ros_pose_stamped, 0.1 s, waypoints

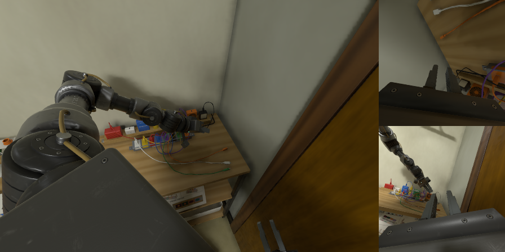R 360 -25 168, 50 78 38, 62 -63 48, 25. L 556 365 138, 72 -31 -62, -12 83 -55, 21. Base. Head 43 46. Camera 109 54 730, 51 47 -72, 68 -74 0
right_pose: {position: {x: 0.3600, y: -0.0251, z: 0.1676}, orientation: {x: -0.400, y: -0.389, z: -0.808, w: 0.189}}
right_gripper: {position: 0.0248}
left_pose: {position: {x: 0.5561, y: 0.3651, z: 0.1376}, orientation: {x: -0.167, y: 0.884, z: -0.243, w: 0.362}}
left_gripper: {position: 0.0206}
base: {forward: 0.0000, left: 0.0000, turn_left: 0.000}
head: {pan: 0.743, tilt: 0.805}

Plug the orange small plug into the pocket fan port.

right_pose: {position: {x: 0.3604, y: -0.0251, z: 0.1672}, orientation: {x: -0.403, y: -0.392, z: -0.805, w: 0.189}}
left_pose: {position: {x: 0.5614, y: 0.3440, z: 0.1233}, orientation: {x: -0.057, y: 0.889, z: -0.202, w: 0.406}}
base: {forward: 0.0000, left: 0.0000, turn_left: -0.001}
head: {pan: 0.734, tilt: 0.806}
